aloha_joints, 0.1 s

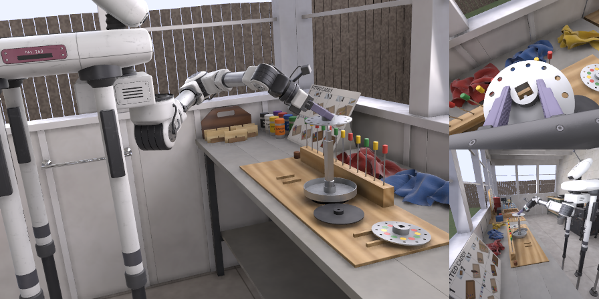R joints -58 103 72 131 118 67 -66, 747 -114 1120, 78 -25 -57, -30 -95 0, 39. Torso joints 636. Base. Camera 111 -1238 1376, 25 93 -26, 96 -28 -8
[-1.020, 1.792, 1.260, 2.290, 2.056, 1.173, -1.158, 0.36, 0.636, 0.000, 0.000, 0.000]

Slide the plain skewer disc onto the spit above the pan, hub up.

[-1.024, 1.782, 1.273, 2.300, 2.073, 1.170, -1.163, 0.27, 0.636, 0.000, 0.000, 0.000]
